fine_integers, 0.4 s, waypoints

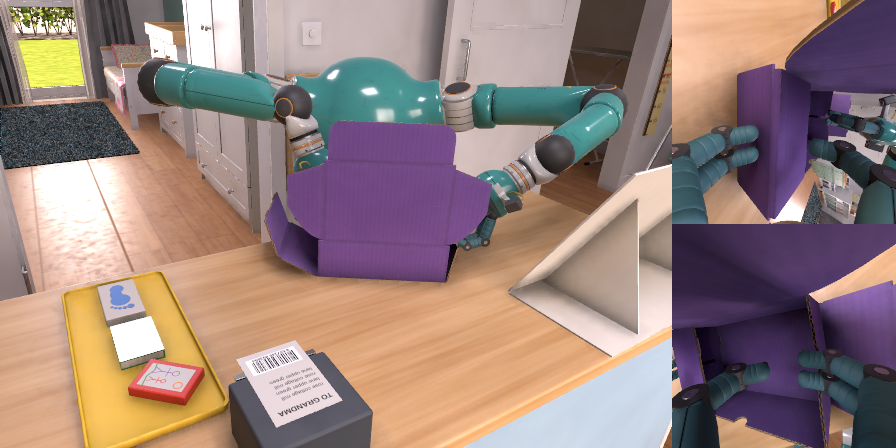R 535 -64 869, 22 38 -90, -13 -90 -42, 26, tips 0 -22 129, 12 21 130, -12 21 131. L 536 126 875, 14 -81 -58, -3 -59 81, 48, tips 0 33 130, 12 -32 131, -12 -33 131. Base. Camera 1375 -78 1269, -91 1 -42, 0 100 3
53536,-6387,86860,-27033,2371,-2685,2581,0,-2194,12931,1151,2089,13025,-1152,2105,13084,53584,12617,87484,21905,474,1647,4819,0,3287,12972,1151,-3223,13061,-1151,-3262,13079,0,0,0

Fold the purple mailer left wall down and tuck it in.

53476,-6421,85985,-26926,2368,-2590,3000,0,-2204,12935,1151,2755,13405,-1152,2501,13262,54060,11324,86254,25160,339,2742,4713,0,3264,12977,1152,-3261,13102,-1151,-3071,13062,16,39,-12
